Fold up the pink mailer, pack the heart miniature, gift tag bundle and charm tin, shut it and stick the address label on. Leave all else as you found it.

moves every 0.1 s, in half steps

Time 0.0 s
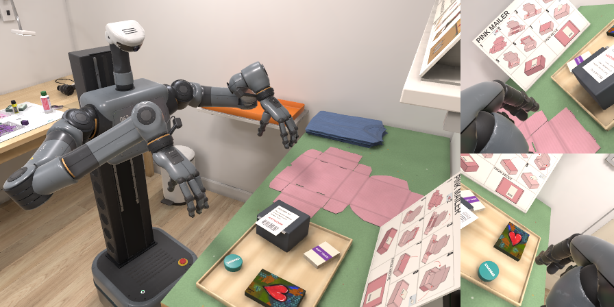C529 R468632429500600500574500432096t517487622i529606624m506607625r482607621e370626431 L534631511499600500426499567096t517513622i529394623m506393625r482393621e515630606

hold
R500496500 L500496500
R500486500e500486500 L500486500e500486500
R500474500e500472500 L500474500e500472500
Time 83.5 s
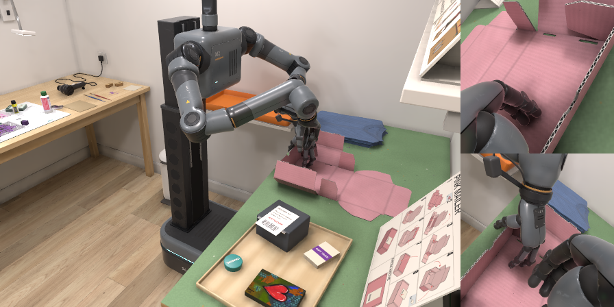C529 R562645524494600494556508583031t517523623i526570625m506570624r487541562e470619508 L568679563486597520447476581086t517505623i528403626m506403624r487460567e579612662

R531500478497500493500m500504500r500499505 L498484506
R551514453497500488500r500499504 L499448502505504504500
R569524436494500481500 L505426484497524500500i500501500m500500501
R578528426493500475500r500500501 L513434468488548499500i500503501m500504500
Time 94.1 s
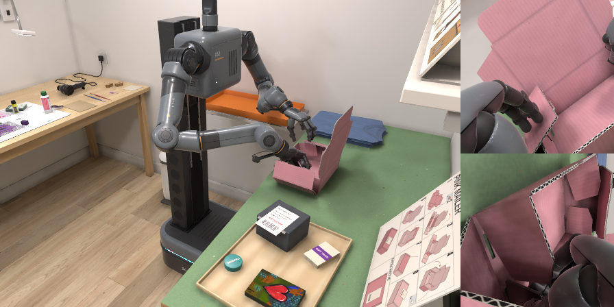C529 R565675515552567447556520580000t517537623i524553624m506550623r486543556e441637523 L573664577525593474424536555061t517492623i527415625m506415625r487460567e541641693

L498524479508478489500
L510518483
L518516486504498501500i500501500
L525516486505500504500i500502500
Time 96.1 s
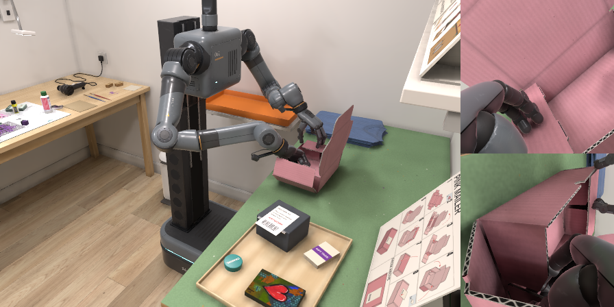C529 R564672516551567447556521580003t517535624i524555625m506553624r486543556e441637523 L581665571501600500419501559057t517490623i527416625m506417624r487460567e550643673

R485440514508502506500t500493500i501509500m500510501r500499503 L511512508522538531500
R479430512517504515500t500488500i501514500m500515501r500498506 L511516513516552519500t500502500m500497503
R472418504534508527500t500486500i501516500m500517500r500497506 L514520515510562510500m500495503
R465412490555510540500t500491500m500512500r500498506e532464459 L518522516507568507500m500493502
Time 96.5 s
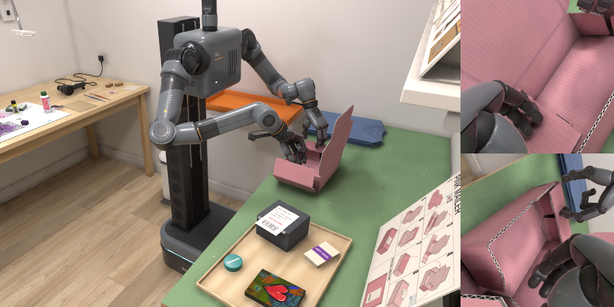C529 R557656518539582459557513581031t517522624i526570625m506569624r487540562e441631517 L583664573496599510449489585056t517490623i527414624m506422624r487460567e557637675

R457426454572504537500r500499505e526478474 L524522515505570506500i500501500m500491502
R451448418582498523500e513486485 L526522512506570505500m500489502
R451478400584494507500e512494494 L527522507505568504500i500503500m500487502
R455504396582490495500 L526524504500564503500m500486502
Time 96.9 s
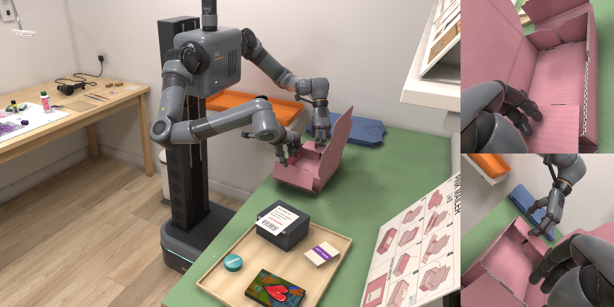C529 R545648503528595514555472579037t517520624i526573625m506573625r487540566e444628513 L587664574501599510497490599057t517491623i527412624m506422624r487460567e565629678

R463538411575490488500 L528526506492562504500i499505500m500484502
R479576438562492483500 L530528507484562505500i499505501m500483503
R494594471542496486500 L528532506476556510500i500505501m500482503
R510588500520498492500 L526536502469546515500m500483503e497510488
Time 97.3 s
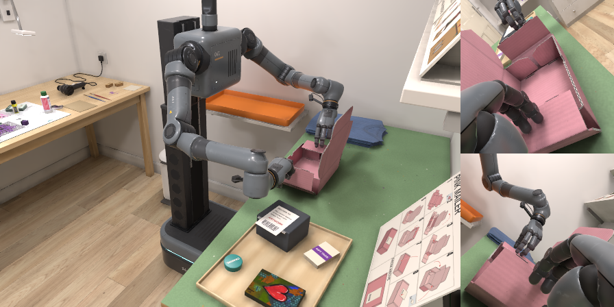C529 R541662494537578550546438563037t516520624i526573625m506573625r487540566e454630514 L592665574498600492539509592059t517491623i527415625m506415624r487460567e568625679

R513562509507500497500 L519540501467534518500m500484502
R508530506 L512540501466524523500
L507536500475514517500m500503499
L503526500491506506500i499505500m500511499
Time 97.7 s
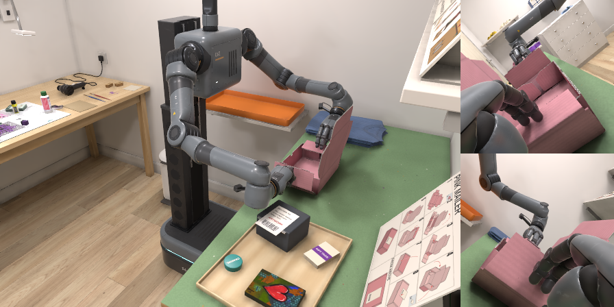C529 R542668496537577551546437562037t516520624i526573625m506573625r487540566e457632516 L594669574481593469549536579066t517491623i527412625m506405626r487460567e565629676

Li499507500m500512499
L498518499504500498500i499508500
Lm500509499
L499518502505500496500i499507500m500509499
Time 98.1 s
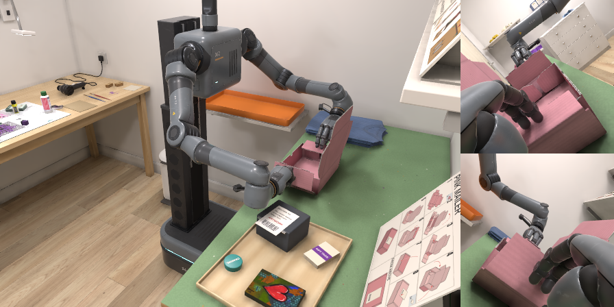C529 R542668496537577551546437562037t516520624i526573625m506573625r487540566e457632516 L594669573480593469549537579063t517491623i527414624m506410625r487460567e565630675

Lm500510499
Lm500510499
R503502502 Lt500497501m500506500
R513510517503500500500 L499518504t500495500i499507500m500509500
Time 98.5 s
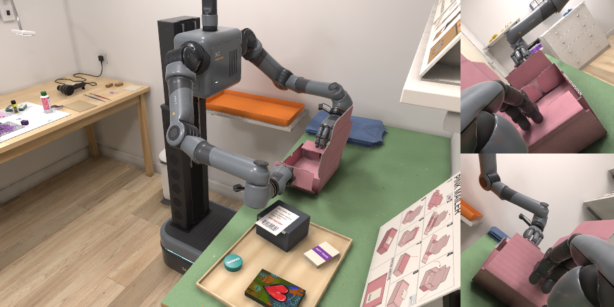C529 R542668496537577551546437562037t516520624i526573625m506573625r487540566e457632516 L594669573481593469549537579060t517490624i527415624m506411624r487460567e565630676

R524518535504500498500 L498518506t500495500m500510500
R530516544505500496500 L496516505i499506500
R529506546506500495500 L496516502t500498500m500505500
R527498542506500495500 L494516501m500505500
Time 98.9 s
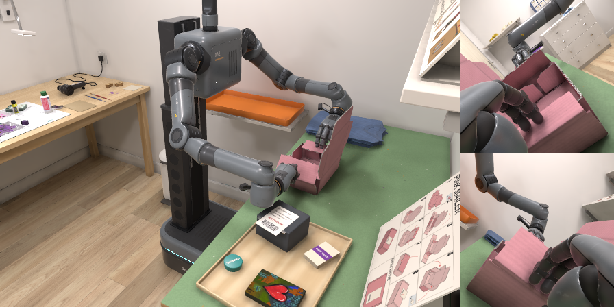C529 R548670505540574554544432559037t516520624i526574625m506573625r487540566e458635520 L593668573481593469549536579055t517486623i527416624m506413624r487460567e565630676

R524496535506500495500 L494516501t500499500i500501500m500505500
R518494526506504492500 L496516499
R510490517503508490500 L496514499m500505500
R509486519498514486500 L496514499
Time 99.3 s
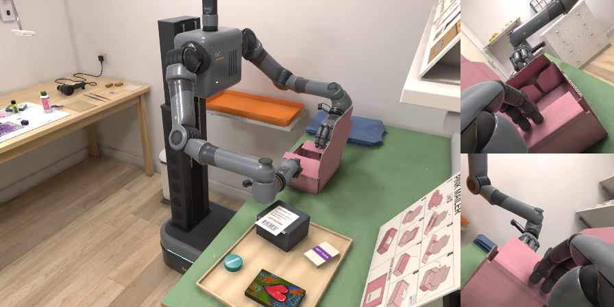C529 R552668510547569554541428556037t516520624i526573625m506573625r487540566e457638523 L593668573481593469549536580054t517485623i527417624m506413624r487460567e565630676

R511488525491518486500
R513492529484520488500 Lt500501500m500500501
R515494531477520491500 Lt500493499i500505500m500504500r500500499
R518500533468518499500e454510519 Lt501482497i499510500m500509499r500500497
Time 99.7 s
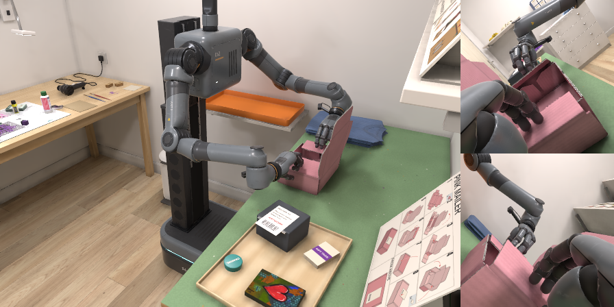C529 R555666516559572536544434560037t516520624i526573625m506573625r487540566e448643531 L593668573481593469549536580051t517482623i527417624m506413624r487460566e565630676

R518504530457514508500e456500506 Lt502472494i499516499m500515498
R514506525452512512500 Lt502476494i499517499m500516498r500500497
R510508520451510514500 Lt499515503i500503501m500505501r500500502
R509512514457506516500 Lt499523504m500504501r500500503
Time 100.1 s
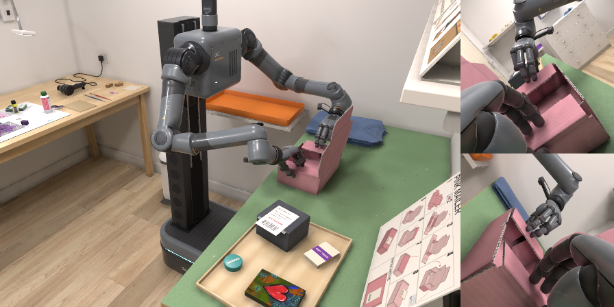C529 R557668520553585504555462575037t517520624i526574625m506573625r487540566e441643531 L593668572481593469549536579035t518471622i526421625m506419624r487460565e565630676

R509516511465502517500 Lt499526503m500504501
R506518505475500514500 Lt499510501
R503518500486500509500 Lt500501500i500503500m500507501
R501516496494500505500 Lt500497500
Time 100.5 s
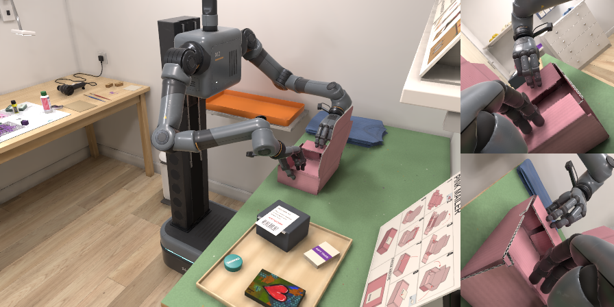C529 R558671521545589490558480579037t517520624i526574625m506573625r487540566e441641528 L593668572482593469549536579051t517487624i527420625m506418625r487460567e565630676

R502516497 Li500504500m500508501
R501512498 Li500504499m500508500
Lt500499500m500509500
Li500504499m500509500
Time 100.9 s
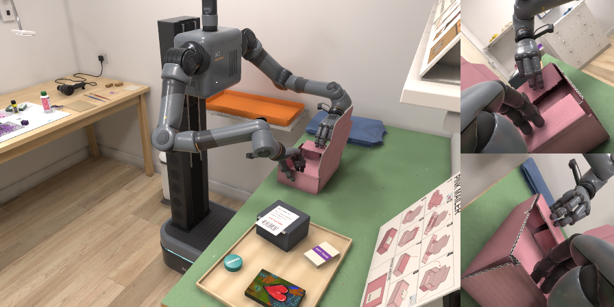C529 R557672520545589490558480579037t517520624i526574625m506573625r487540566e441641528 L593668572482593468549537579049t517485624i526421625m506419625r487460567e565630676

Lm500510500
R503504500497500500500t500504500m500497500 Lm500510500
R501508498491502499500t500506500m500495500 Lm500511500
R501514498488502496500m500495500
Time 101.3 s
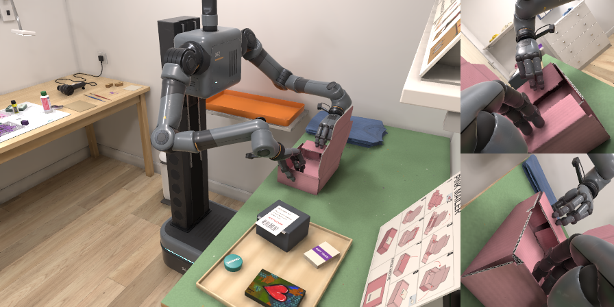C529 R557673520545588486558483580031t517524624i526574625m506570625r487540566e440641529 L593668572482593468549537579048t517485624i526423624m506419625r487460567e565630676

R500516497484502495500t500505500m500495500 Lm500511499
R500518497481502496500t500504500m500499500 Lm500512499
R500518497480502498500t500504500m500501500
R500518497481502499500t500504500m500501500 Li500501500m500512498
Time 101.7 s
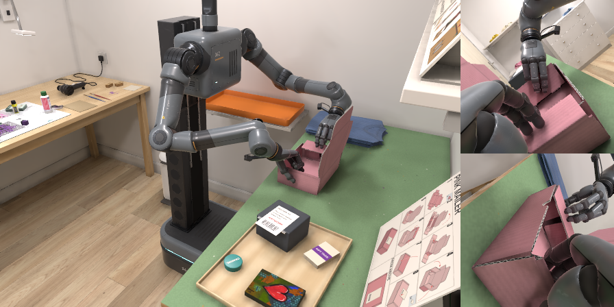C529 R557676520548584474559492581026t517529624i526574625m506569625r487540566e437642531 L593668572482593468549537579047t517485624i526423624m506420625r487460567e565630676

R500518497481502499500t500504500 Lm500513498
R501518498483500500500t500504500
R501516498485500504500t500504500i500499500 Li500500501
R501516498487500508500t500504500i500499500 Lm500514498
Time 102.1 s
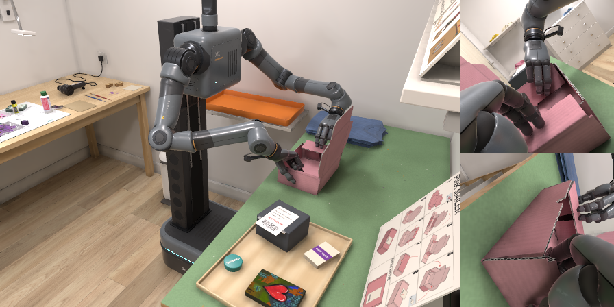C529 R557677519547580464559502581023t517533624i526575625m506570625r487540566e436643532 L593668572482593468549537579047t517485624i526423625m506420625r487460567e565630676

R501518498487500511500t501506498i500496500m500496499
R503518500489500512500t502518493i499489498m500490496r500501499 Lm500514497
R503518500495502511500t504528487i499483496m500484494r500500497 Li500499500
R501516498500502510500t504530486i499484496m500484494r500500497 Lm500515497
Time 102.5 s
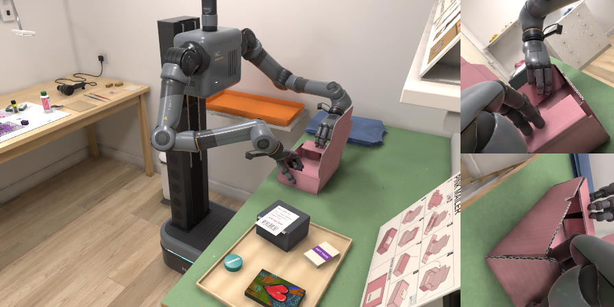C529 R557678519542581459559510580016t516536623i526570624m506566623r487541562e439643531 L593668572482593468549537579047t517485624i526423625m506420625r487460567e565630676

R502512497519500514500t505530485i499486496r500500497
R502508494543500516500t505529486r500501498
R503506492558500519500t506529486i499488497r500501498e540490479 Li500499500
R504506491565496523500i499489497r500501498e554490480
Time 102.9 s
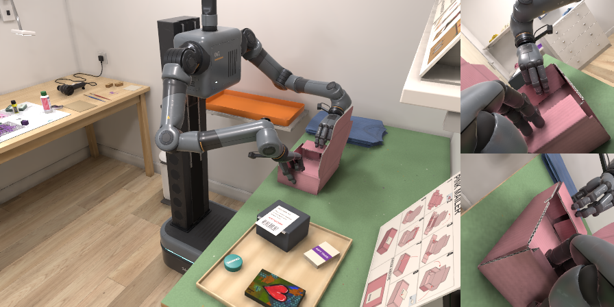C529 R557677519533593485558492581012t515536622i525566623m506565623r486544558e444641527 L592668572482593468549537579047t517485624i526422625m506421624r487460567e565630676

R508508489570492529500i499491498e572486476
R508514489569488530500 Lm500515497
R509524491549492521500i499493498r500499499
R508536496
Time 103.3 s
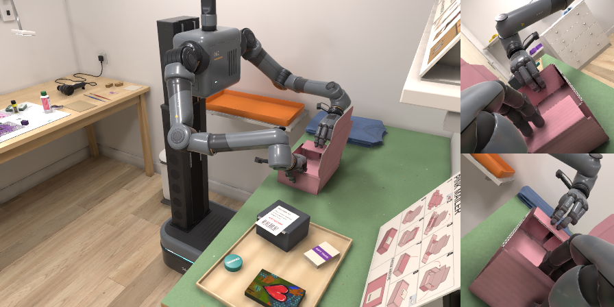C529 R557676519522595520554471579012t514533623i525562623m506561623r486544557e457638523 L592668572482593468549536579047t517485624i526422625m506422624r487460567e565630676

R508540499504504515500
R509542501494504523500
R509542501490504527500
R510542503489504529500
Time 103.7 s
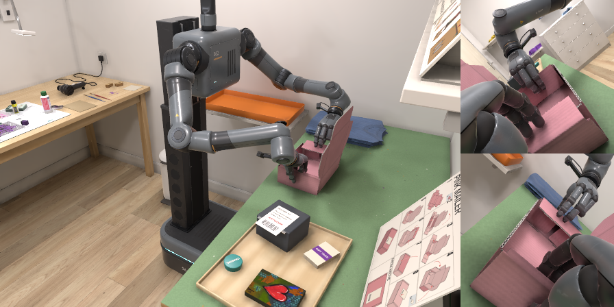C529 R557676519514599508557485581009t514534623i525560622m506560622r486543555e457637522 L592667572482593468549536579046t517485624i526422625m506423624r487460567e565630676

R510540503487502528500 Lm500511499
R509506494504500498500 L509508494502500501500 B500500500
hold
Rt506533485i499493498m500490496 Lm500507500
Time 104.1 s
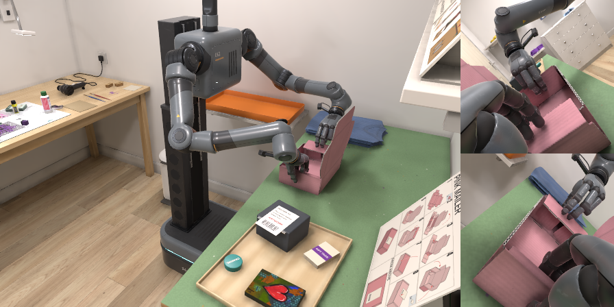C529 R558676519515599505556488582007t515536623i525560622m506559622r486544556e457637521 L593667571482593468549537579044t517485624i526422625m506428623r487460567e565630676

Rm500489496 Lm500505500
R501508498t506533485 Lm500503501
R501508498506502505500m500489495 Lm500502500
Lm500501501
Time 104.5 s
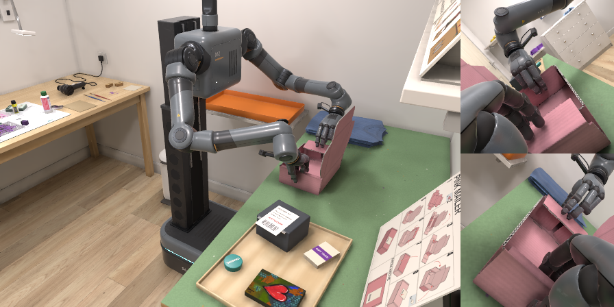C529 R558676519514599506556487582005t515537623i525559622m506559623r486544557e457636521 L593667572482593468549537579044t517485624i526422625m506427624r487460567e565630676

R503506500510504507500m500489494 Lm500500501
R504504501515506513500 Lm500499501
R504506498525506510500 Lm500498501
R504512495536504494500t507534483 Lm500497501
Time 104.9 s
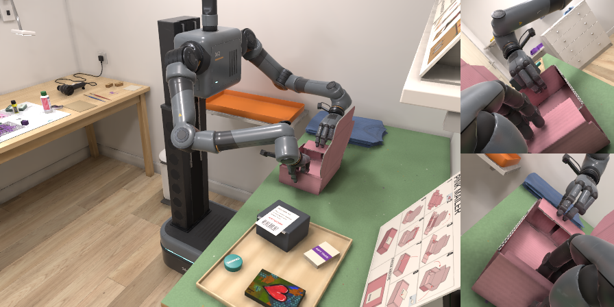C529 R558675519512598515558481580006t513535624i524557622m506557622r486544557e459636521 L593667572482593468549537579045t517485624i526422625m506426624r487460567e565630676

R502520497534504487500t508535483i500495498m500490495 Lm500497501
R504534501524504495500i500496498m500491495 L500510497m500497501
R505540504508504506500i500495498r500499499 Lm500497501
R506540505495504516500 Lm500497501
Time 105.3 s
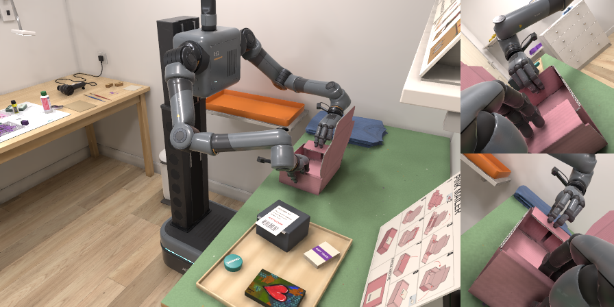C529 R558676519518596520557473578005t514535624i524557622m506557622r486545559e459637522 L592667572482593469549536579046t517485624i526422625m506423625r487460567e565630676

R507540507490502525500
R509540509488502526500 L508508496m500498501
R509540509487502525500 Lm500499500
R509538509487502525500r500499499
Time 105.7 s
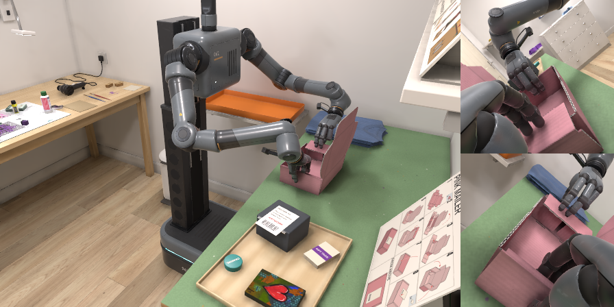C529 R559676519506600505559493580004t514537623i525558622m506557622r486544556e461635520 L592668572482593469549536579047t517485624i526422625m506420625r487460567e565630676

R507538507486502527500
R507538507483502527500r500499500 Lm500501500
R505538506486502522500m500491496
R507504497504500498500 Lm500501500
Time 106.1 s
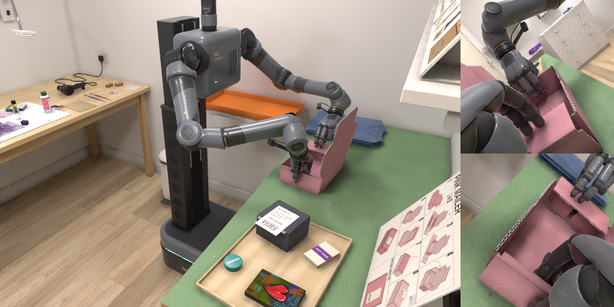C529 R559677520495600492560510580003t514538623i525558622m506557621r486543555e465633519 L592668572482593469549536579047t517485624i526422625m506420625r487460567e565630676

hold
Lm500501500
R498506499 L500504497m500502500
hold
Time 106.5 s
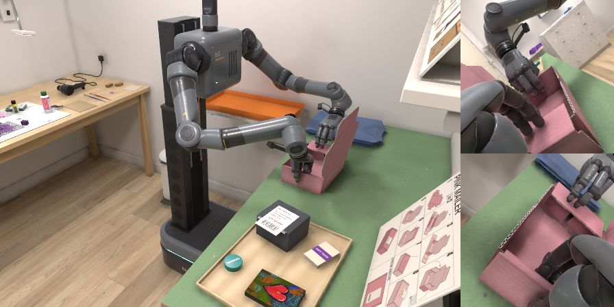C529 R560676519499600496559504580003t514539622i525559622m506559622r486543556e463634519 L593668572482593469549536579047t517485624i526422625m506421624r487460567e565630676

R498508499t507530485m500489495 L501502498499500502500t500498500i500503500m500503500
R502518501498504506500 L518490496483504510500t500495500i500505500m500505500
R505528506497506510500 L535476493465508521500
R504528505505506504500 L527478490453500520500t500497500i500502500m500501500
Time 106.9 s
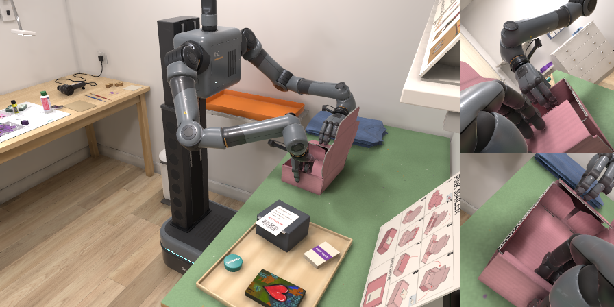C529 R560677520497600494561507579003t514538623i525559622m506558622r486543555e465633519 L596664571472584454547554570040t517482624i526426625m506425624r487460567e565631672

R500524500515504496500 L507492490452490512500t500491498i500504499m500503499r500500498
R497524498514502498500 L491500489465482494500t501485497i499507499m500506499r500500497
R498524499509500501500 L484500481484476478500t500490498i500505499m500504499
L484500478500478470500t500497500m500502500r500500497
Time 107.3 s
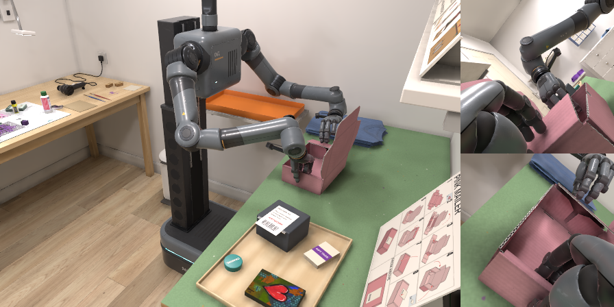C529 R560677520501600499561500579003t514538623i525559622m506558622r486543555e463634519 L594662567486574434543565563025t517471622i526431624m506430623r487460564e556638676

R500524503 L485502479512482467500i500502500m500501500r500500497
L487506481523486462500t500502501i500501501m500500501
L488510482529490460500r500499498
L490512483530494465500
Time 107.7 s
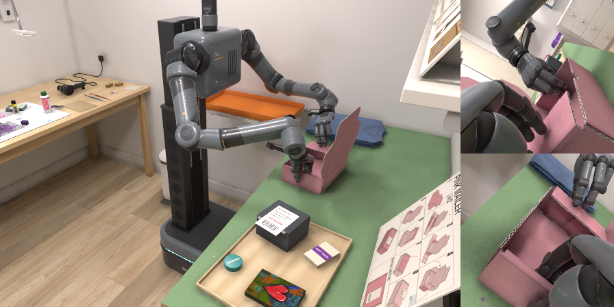C529 R560677520501600499561501579003t514538623i525558622m506558622r486543555e463634519 L592664565514584447551539576030t517477623i525432625m506430624r487459561e555636682

L493516483527496473500t500499500i500499500r500499500
R500524500 L498520486522498484500r500500501
R498524499t507532484 L500520490517500490500t500497500r500500502
L502524494t501497500i500499500m500499500r500501502
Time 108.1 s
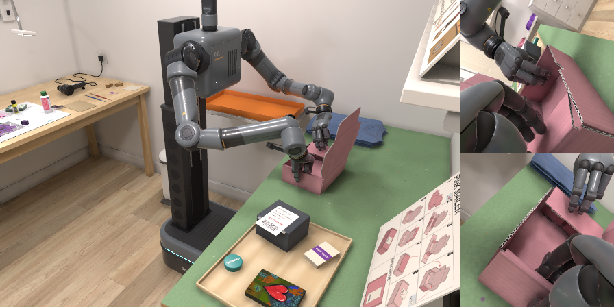C529 R560677520501600499561501579003t514538623i525559622m506558622r486543556e463634519 L592666564526588460554521581033t515480624i525431625m506429624r487459562e558634682

L504524495r500501502
L504518495t501497500r500500502
Lr500500502
L502510497
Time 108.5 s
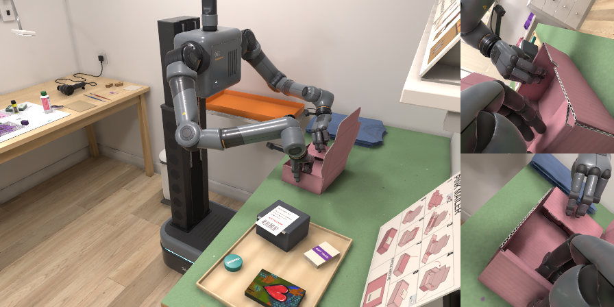C529 R560677520501600498561501579003t515538623i525559622m506558622r486543556e463634519 L592668564526588460554521581034t515480624i526431625m506429624r487459564e558635681

hold
hold
L502502497
L501496496r500500501
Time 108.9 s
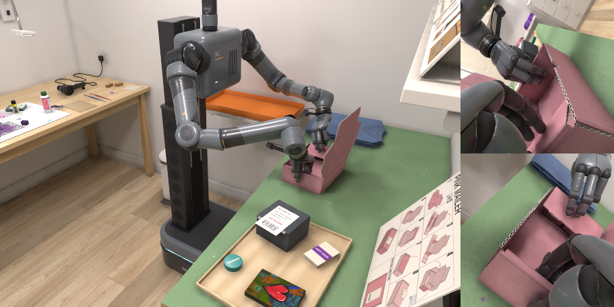C529 R560677520501600499561501579003t515538623i525559622m506558622r486543556e463634519 L592667564526588460554521581034t515480624i526430625m506429624r487460565e558635681

L502492494498500503500
L504490498491500509500
R502524501 L508490503481500516500
L510490507475502521500
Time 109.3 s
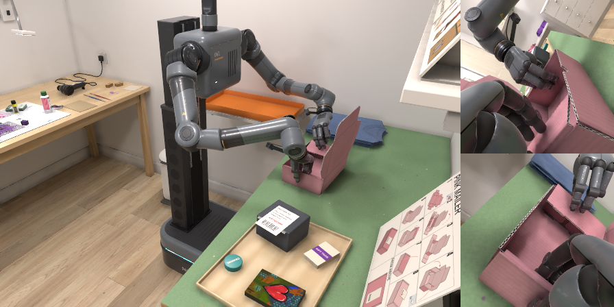C529 R560677520501600499561500579003t515538623i525559622m506558622r486543555e463634519 L592664564519585451552534578035t516480624i526430625m506429624r487460566e557635682

L513494509472506532500
L514496508471508536500
L510498503480504525500
hold
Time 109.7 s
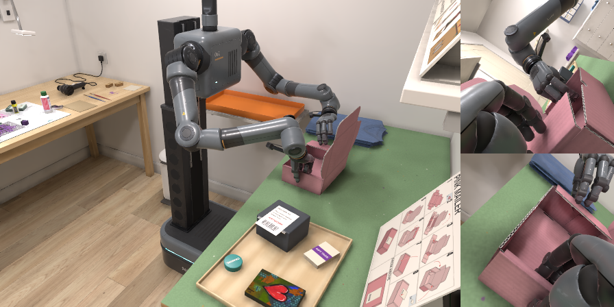C529 R560677520501600499561500579003t515538623i525559622m506558622r486543555e463634519 L593662566501577437546556569033t516479624i526430625m506429624r487460566e555637682

hold
hold
hold
L505504496
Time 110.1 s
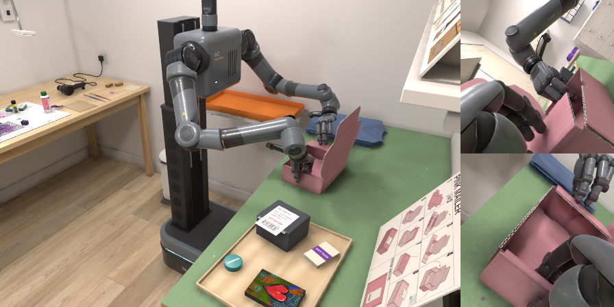C529 R560677520501600499561500579003t515538623i525559622m506558622r486543555e463634519 L593662565501578437546556569033t516479624i526430625m506429624r487460566e554637682

L506506495
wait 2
R500524500 L504504495
hold
L504506495504502498500
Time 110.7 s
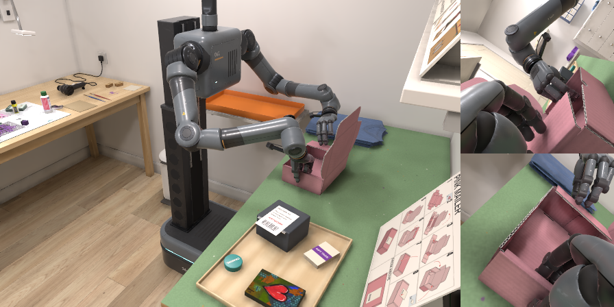C529 R560677520501600499561500579003t515538623i525559622m506558622r486543555e463634519 L593663565501578437546556569033t516479624i526430625m506429624r487460566e555637681

L506510492511502488500
L508516489517504480500
R498524499 L509516487520504480500
L505518486522502479500
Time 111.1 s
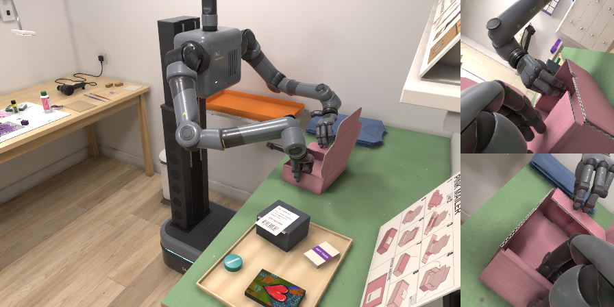C529 R561677520501600499561500579003t515538623i525559622m506558622r486543556e463634519 L594665564509583445554542573033t516479624i526430625m506429624r487460566e558635680

L498520489524500478500
L494518491522500479500
L497518493519500484500
L501520496511500491500
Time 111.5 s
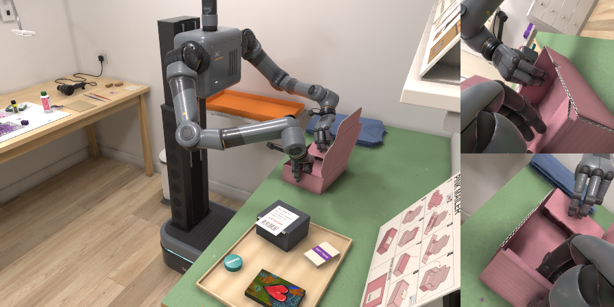C529 R561677520501600499561500579003t515538623i525559622m506558622r486543556e463634519 L594668564522588459559522578033t516478624i526430625m506429624r487460566e561632680

L502522497
L502520497
L502514497502500501500
L502508497
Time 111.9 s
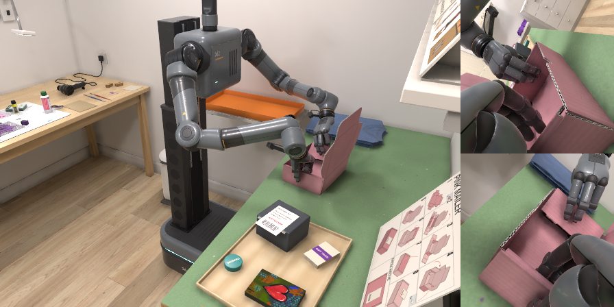C529 R561677520501600499561500579003t515538623i525559622m506558622r486543556e463634519 L594671564523589460559519578032t516478624i526431625m506429624r487460566e561633679

hold
hold
L503510500500498493500t502496499i500501500m500501500
R497524498 L503516500499498487500t502492498i500503499m500503499r500500499
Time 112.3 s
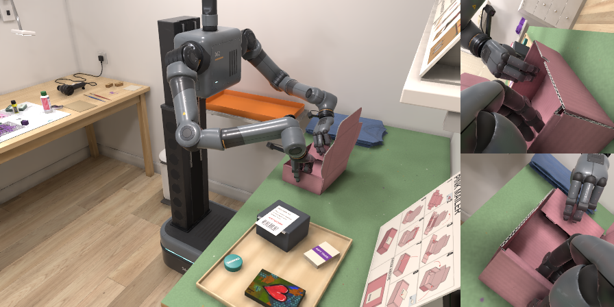C529 R561677520501600499561500579003t515538623i525559622m506558622r486543556e463634519 L594671564527588460559517579030t516477624i526431625m506429624r487460566e561633680

L502518501502498484500
L502520501503498482500t501494499i500503499r500500498
L501522498504498481500i500503500m500502500
L503522500504498481500t501495500r500500498
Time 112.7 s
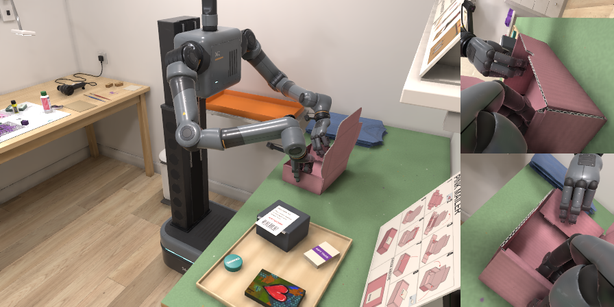C529 R561677520501600499561500579003t515538623i525559622m506558622r486543556e463634519 L595674565539584462560508580023t517473623i525433624m506432624r487460564e559634681

L503522500505500484500t501494499i500504500m500502500
L501520498506500485500t501493498i500505499m500503499
L501520498509500487500t501492498i499506499m500504499r500500499
L501520498511500491500t501491498i499506499
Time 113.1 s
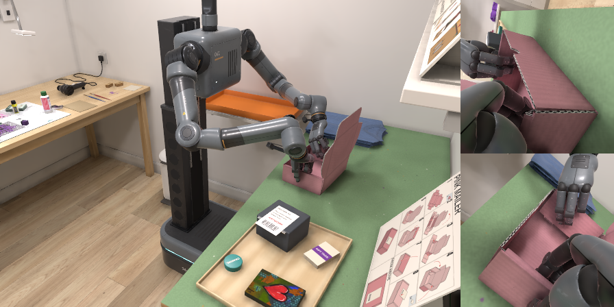C529 R561677520501600499561500579003t515538623i525559622m506558622r486543556e463634519 L595675565549580466560498580019t516471622i525435624m506436623r487460562e557635681

L502520497515500493500t502491498m500503499r500499499
L502520497515500493500t502489498i500506499m500503500
L504520498511498498500t503488498i500506499r500499499
L504518498509498504500t502486497i499507499m500503500
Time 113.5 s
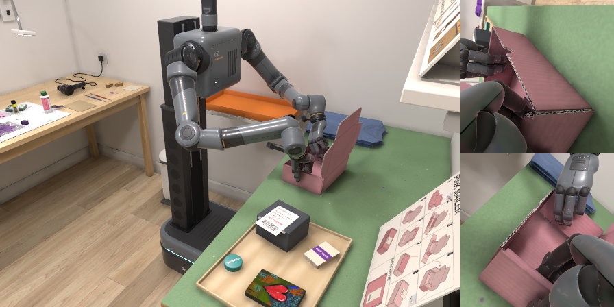C529 R561677520501600499561500579003t515538623i525559622m506558622r486543556e464634519 L595676565552581472559490580015t516470623i525437624m506439623r487458561e558635679

L506516499505498524500t503485496i499508498m500503499r500500499
L508514499503498544500t503484495i499509498m500504499
L513512499503500561500t504482495i499509498m500504499r500500499
L514510498501504570500
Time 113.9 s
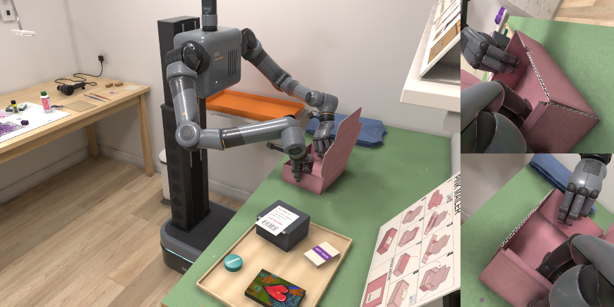C529 R561677520501600499561500579003t515538623i525559622m506558622r486543556e463634519 L595676565523594474560508580012t515467622i525438624m506439623r487458560e563632676

L512510497503508574500t504482495i499510497m500506498r500500499
L512512494506512571500t504482494i499511496m500508497
L506518492504508550500t505480493
L500528493t504477492r500501500
